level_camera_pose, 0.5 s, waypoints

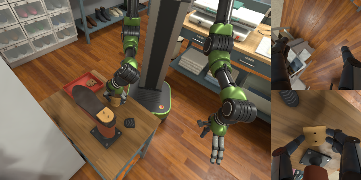R -61 677 467, 2 100 0, 99 -2 -11, 51, tips 0 -36 146, 12 32 147, -12 32 147. L 365 621 206, -6 88 -47, 11 48 87, 126, tips 0 75 145, 12 -74 147, -12 -74 147. Base. Camera 743, 6 77 63, 100 -7 0
R485669367502600500599498489051t500500500i500500500m500500500 L591655301494588453511548587126t500500500i500500500m500500500 B500500500

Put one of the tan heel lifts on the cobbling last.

R491620349502600501592498539037t500503500i500498500m500497500 L591655302
